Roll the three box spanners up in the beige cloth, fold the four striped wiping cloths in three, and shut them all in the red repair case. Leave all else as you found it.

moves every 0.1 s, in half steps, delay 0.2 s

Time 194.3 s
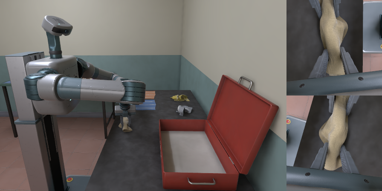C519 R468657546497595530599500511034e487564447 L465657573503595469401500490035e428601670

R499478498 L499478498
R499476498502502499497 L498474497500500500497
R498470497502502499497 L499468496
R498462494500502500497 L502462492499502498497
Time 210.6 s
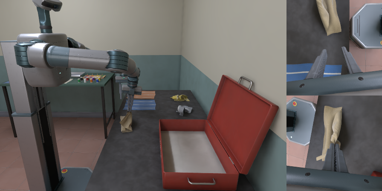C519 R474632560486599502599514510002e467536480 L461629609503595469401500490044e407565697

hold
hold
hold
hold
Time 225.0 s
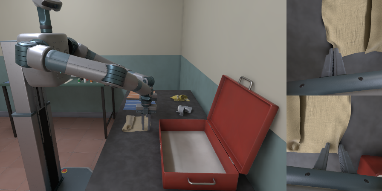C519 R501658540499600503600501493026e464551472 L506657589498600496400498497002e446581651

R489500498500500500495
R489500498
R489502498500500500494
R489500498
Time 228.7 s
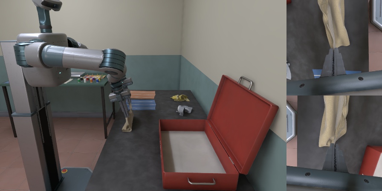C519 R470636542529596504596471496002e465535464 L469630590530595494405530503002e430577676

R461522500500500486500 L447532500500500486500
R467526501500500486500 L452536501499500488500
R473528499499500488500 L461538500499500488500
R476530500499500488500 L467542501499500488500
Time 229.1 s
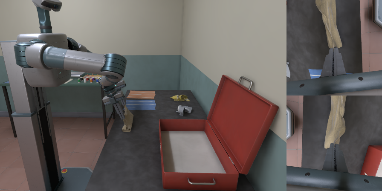C519 R463639542538593504593463496002e465541468 L461635591537593493407537503002e423583678

R478528500499500488500 L468542500499502488500
R484520498 L478530500
L487514499501500494500
R496502498
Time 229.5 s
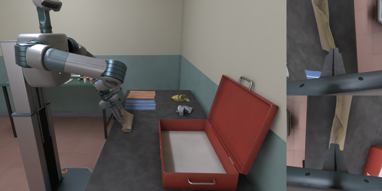C519 R460645542544590503590456496002e464548471 L455642591543590493410543504002e417587679

hold
L498498497500500500500
hold
hold
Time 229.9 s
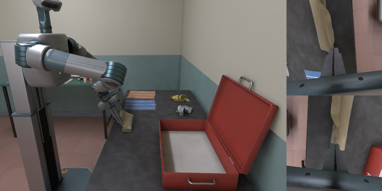C519 R460645542544590503590456496002e464549471 L455643591544590493410544504002e416588679

hold
R494510499 L496514501
R492520498 L493528500
R489530498501500502500e495520503 L490542500499500503500
R490530500 L490542500
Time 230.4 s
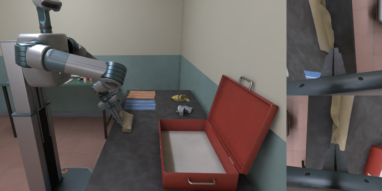C519 R459646542544590503590456496002e464550471 L455645591543590493410544503002e415589679

R490530500501500504500 L490540500501500504500
R489530498501500504500 L492534498501500504500
R490528500500500507500 L496530498501500504500
R492526498 L496526498501500504500
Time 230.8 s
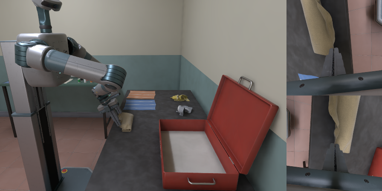C519 R457652542542591504591458496002e463554472 L454652591541591493409542503002e413590679

L497518499
hold
hold
hold
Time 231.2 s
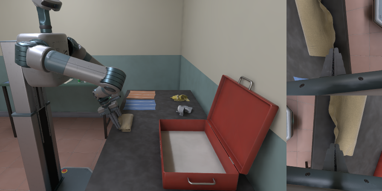C519 R457655542540592504592460496002e462556471 L454656591539592493408540503002e412591679

L499498498
hold
R498500497
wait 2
R499498498
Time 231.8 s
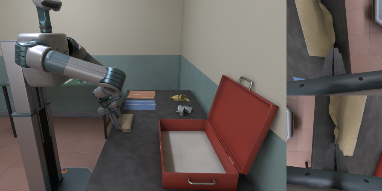C519 R457655542540592504592460496002e462556471 L454656591539592493408540504002e412591679

hold
hold
R499500498501500502510 L497498499501500502510
R496500498501500502508 L496500498499500503508
R496502498
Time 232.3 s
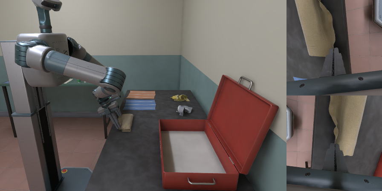C519 R457656542539592504592461496010e462556471 L453656591539592493408540504012e412591679

R494502499 L496500498499500503505
R494502499499500503504 L497500499
R494500499 L496500501501500502500
R487500499500500507500 L490500500501500504500
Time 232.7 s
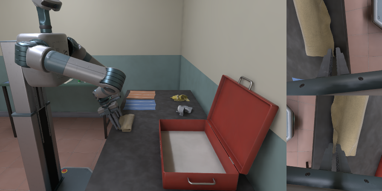C519 R456656542539592504592462496014e462556471 L453656591538592493408538503014e412591679

R476500500501500509500 L482500498501500509500
R470500501501500512500 L477500499501500512500
R467500501502500513500e502494499 L474500498502500513500
R468500500500500514503 L474500501500500514500
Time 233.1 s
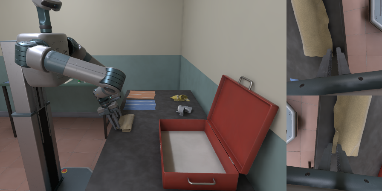C519 R453656542534594504594466496014e462557470 L451656591534594493406534504014e413591679

R468496500500500514506 L476496500500500514506
R473478496501500516500 L482478502501500516500
R477458491501500519505 L488458503501500519505
R483444490502500521500 L492444506502500521500
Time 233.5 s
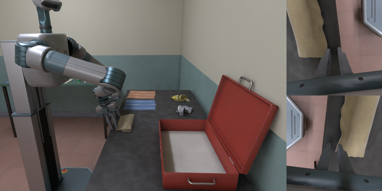C519 R448656542526596504597474496020e463555470 L447656592526596493403526504020e414590679

R485440488503500522505 L493438507501500523505
R485440488503500522500e504436471 L494438509503500522500
R486442490502500521500e504440473 L496440508502500521500
R490456492500500514500 L495458503
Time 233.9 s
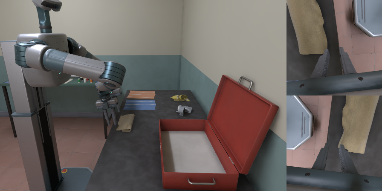C519 R446646541514599505599486496030e464546464 L446646593513599494401514504030e420584679

L497478502501500509500
L497492499
hold
hold
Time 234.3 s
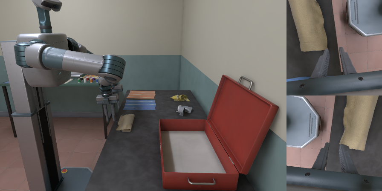C519 R445641540508600505600493496030e464540463 L446641594507600495400507504030e422581679

R525500498499500503519 L525500495501500502519
R550502495499500506538 L553502488501500504539
R572504495500500507500 L575502486502500506500
R576504494500500507520 L579502485503500508522
